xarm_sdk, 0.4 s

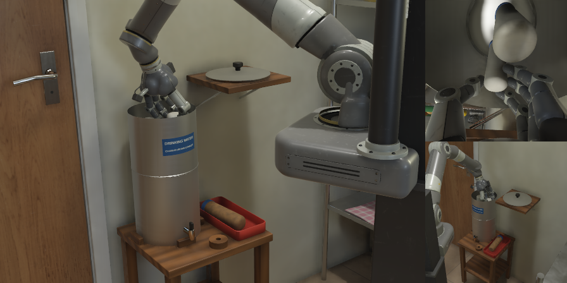R 663 -195 865, -8 -41 -91, 98 -19 0, 42, tips 0 -34 176, 30 22 178, 0 32 178, -30 10 178. Base. Camera -351 1169 1356, 51 -80 -32, -84 -53 -3
arm.set_servo_cartesian([663.0, -194.6, 864.9, 180.0, 24.8, 78.8])
arm.set_gripper_position(237)
arm.move_thumb(0.0, -34.0, 175.7)
arm.move_index(30.3, 21.9, 178.0)
arm.move_middle(0.0, 31.8, 177.7)
arm.move_ring(-30.3, 9.7, 177.7)
base.move(0.0, 0.0, 0.0)

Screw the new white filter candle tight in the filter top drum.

arm.set_servo_cartesian([664.4, -194.1, 865.8, 180.1, 25.1, 69.6])
arm.set_gripper_position(154)
arm.move_thumb(0.0, -10.1, 167.7)
arm.move_index(30.3, 9.2, 174.0)
arm.move_middle(0.0, 20.0, 174.6)
arm.move_ring(-30.3, -1.8, 172.9)
